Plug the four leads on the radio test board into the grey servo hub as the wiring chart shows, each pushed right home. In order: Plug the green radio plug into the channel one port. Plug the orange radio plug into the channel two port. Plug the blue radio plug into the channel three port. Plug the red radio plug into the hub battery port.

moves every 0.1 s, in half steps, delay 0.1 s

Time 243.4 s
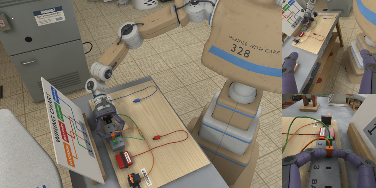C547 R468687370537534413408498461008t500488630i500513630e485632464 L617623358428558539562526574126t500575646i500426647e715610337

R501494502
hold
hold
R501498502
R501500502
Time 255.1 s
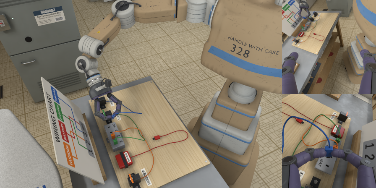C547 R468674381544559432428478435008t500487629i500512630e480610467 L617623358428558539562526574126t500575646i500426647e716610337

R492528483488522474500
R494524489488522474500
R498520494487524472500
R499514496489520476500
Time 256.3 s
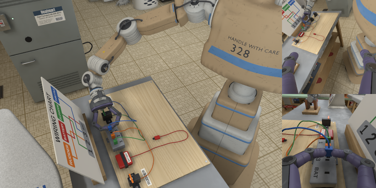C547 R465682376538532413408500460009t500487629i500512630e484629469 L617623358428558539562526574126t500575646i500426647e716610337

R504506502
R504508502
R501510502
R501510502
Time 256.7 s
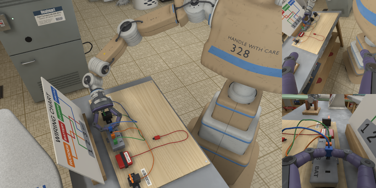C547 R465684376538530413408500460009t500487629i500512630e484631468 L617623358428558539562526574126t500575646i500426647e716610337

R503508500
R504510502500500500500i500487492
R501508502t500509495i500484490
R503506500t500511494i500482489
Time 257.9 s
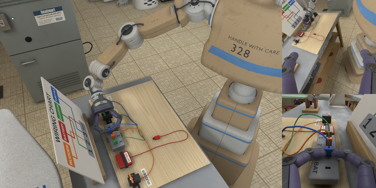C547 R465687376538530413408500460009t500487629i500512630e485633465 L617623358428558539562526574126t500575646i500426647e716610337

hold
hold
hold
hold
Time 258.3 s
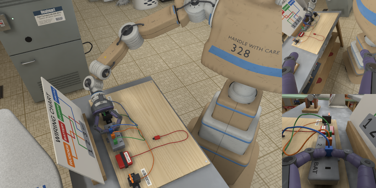C547 R465687376538530413408500460009t500487629i500512630e486633465 L617623358428558539562526574126t500575646i500426647e716610337

R501502502
R501498502
R501496502
R501494502
hold
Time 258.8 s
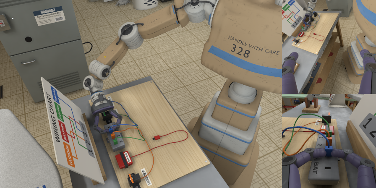C547 R465687376538531413408500460009t500487629i500512630e485633465 L617623358428558539562526574126t500575646i500426647e716610337

Rt500514491i500478484
R501498502t500515491i500477484
R501500502t500516490i500476482
hold
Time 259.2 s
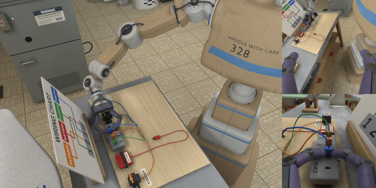C547 R465687376538530413408500460009t500487629i500512630e485633466 L617623358428558539562526574126t500575646i500426647e716610337

hold
R501498502
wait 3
Rt500513492i500479486
Rt500506497i500490495
R501500502t500499500i500501500
Rt500497500i500503500
R503500500t500495500i500505500
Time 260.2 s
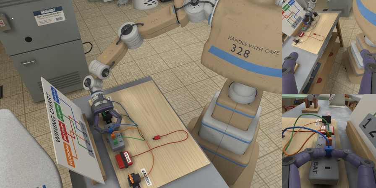C547 R465687376538530413408500460010t500486630i500512630e485633465 L617623358428558539562526574126t500575646i500426647e716610337

Rt500494500i500508500
Ri500506500
Rt500498500
hold
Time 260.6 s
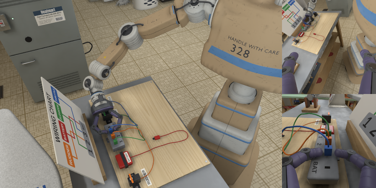C547 R465688376538530413408500460023t500479630i500519630e485633465 L617623358428558539562526574126t500575646i500426647e716610337

R501494504
R498492511t500501500
R494484522502496503500
R492474529506492511500
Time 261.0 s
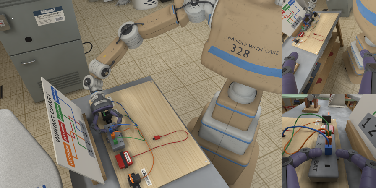C547 R465687378539531413409500459024t500479630i500520630e485633466 L617623358428558539562526574126t500575646i500426647e716610337

R493464530507486520500
R499460528511482524500
R507456522512480526500
R514454519513480528500
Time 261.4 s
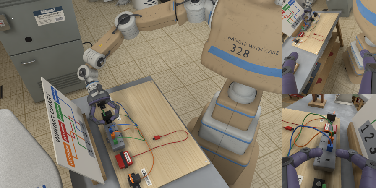C547 R463680384542542420414489450024t500480630i500520630e482623470 L617623358428558539562526574126t500575646i500426647e716610337

R522454513513480528500
R529456506513478528500
R536462498513478528500
R542466493513478528500
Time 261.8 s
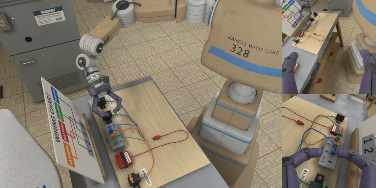C547 R468671386543558431426478436024t500480630i500520630e480611473 L617623358428558539562526574126t500575646i500426647e716610337

R544474492513480528500
R546478491513480528500
R549484488513480528500
R549488485513480528500
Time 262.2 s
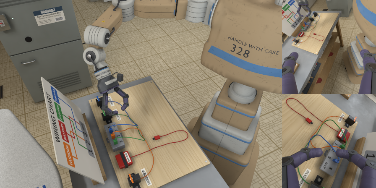C547 R477667384538573443442470424024t500480630i500520630e480603473 L617623358428558539562526574126t500575646i500426647e716610337

R549492485513480528500e499474466
R549496485513480528500e500470463
R548500487513480528500
R548504487512480526500
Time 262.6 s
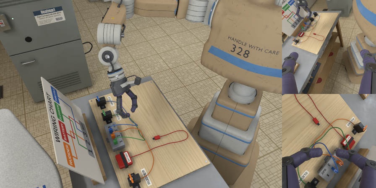C547 R487667381529585456462468413024t500480630i500520630e480598467 L617623358429558539562526574126t500575646i500426647e716610337

R548508487512480526500
R546512488512480529500
R544514489512480529500
R543518487512480529500
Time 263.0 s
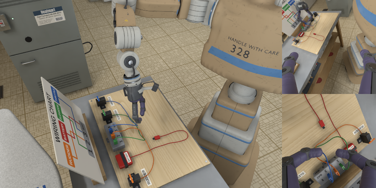C547 R497669378516593467483470406024t500480630i500520630e481594456 L617623358428558539562526574126t500575646i500426647e716610337

R542522489512480526500
R540526490513480528500
R537528492512482529500
R534532492510482527500
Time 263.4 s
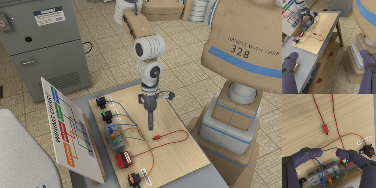C547 R505675376500597478503478403024t500480630i500520630e486591441 L617623358428558539562526574126t500575646i500426647e716610337

R526532495512480526500
R522534496513480528500
R516530498512480529500
R508524501512480529500e551498439
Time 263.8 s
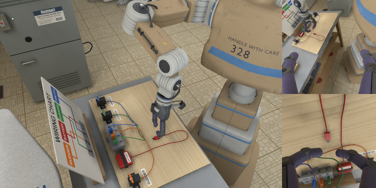C547 R510683374482597485521489403024t500480630i500520630e494592425 L618623358428558539562526574126t500575646i500426647e716610337

R504518502510484523500e550492447
R503508500505490516500e538494464
R502502503503494510500e521496482
hold
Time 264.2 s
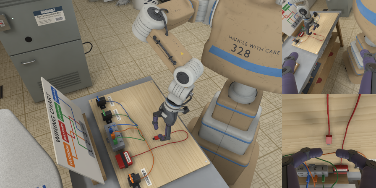C547 R511687374468594489532499405024t500480630i500520630e504591415 L618623358428558539562526574126t500575646i500426647e716609337

R498498504
hold
R500498503
hold
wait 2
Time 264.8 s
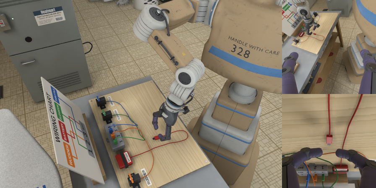C547 R511687374467594489533500405024t500480630i500520630e505591414 L618623358428558539562526574126t500575646i500426647e716610337

R499498506
hold
R500498503
hold
R500500503
R500508503
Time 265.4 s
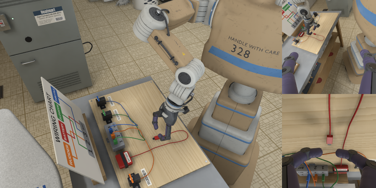C547 R511687374467594489532500405024t500480630i500520630e505591414 L618623358428558539562526574126t500575646i500426647e716610337

R498518501
R498526501
R498530501500502500500
R500526500
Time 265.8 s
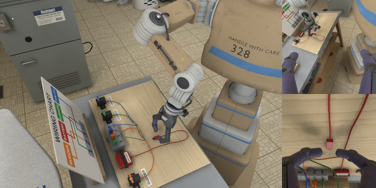C547 R511692374467594489532500405024t500480630i500520630e505594414 L618623358428558539562526574126t500575646i500426647e716610337

R501518502
R500510503
R500506503
hold
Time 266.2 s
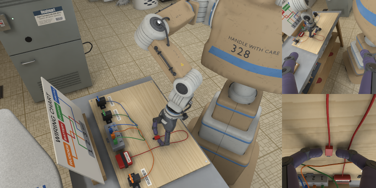C547 R511696374467594490532501405024t500480630i500520630e505597412 L618623358428558539562526574126t500575646i500426647e716610337

hold
Rt500503501i500497501
Rt500504501i500496501
Rt500504500i500496500
Rt500503500i500495500
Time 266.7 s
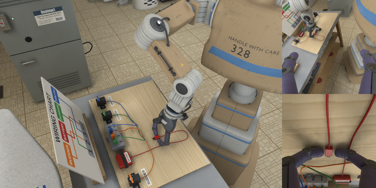C547 R511696374467594489532500405018t500483630i500517631e505598412 L618623358428558539562526574126t500575646i500426647e716610337

Rt500503500i500495500
Rt500503500i500495500
Rt500499499i500498499
Rt500505496i500489494
Rt500512492i500481487
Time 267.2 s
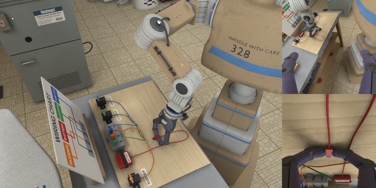C547 R511696374467594489532500405011t500485630i500513631e505598412 L618623358428558539562526574126t500575646i500426647e716610337

Rt500510494i500485490
Rt500506497i500491495
hold
Rt500505497
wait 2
R500490503t500507497i500489495
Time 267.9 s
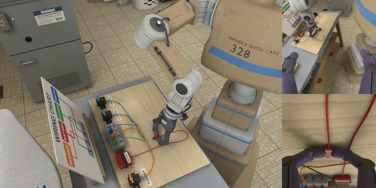C547 R511696374467594490532500405009t500486629i500511629e505598412 L618623358428558539562526574126t500575646i500426647e716610337

R498480504499502498500
R496468505497504492500
R494456505493508488500
R489450506490516480500e462464546
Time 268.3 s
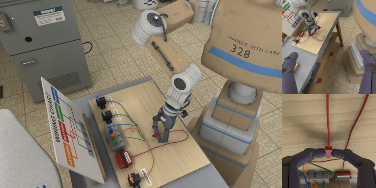C547 R510691374470595488530498405009t500486629i500511630e503595415 L618623358428558539562526574126t500575646i500426647e716610337

R486448508488520474500
R480450510488520471500t500509496i500486492
R476452511488520471500t500510494i500484490
R472456513488522471500t500512493i500482488
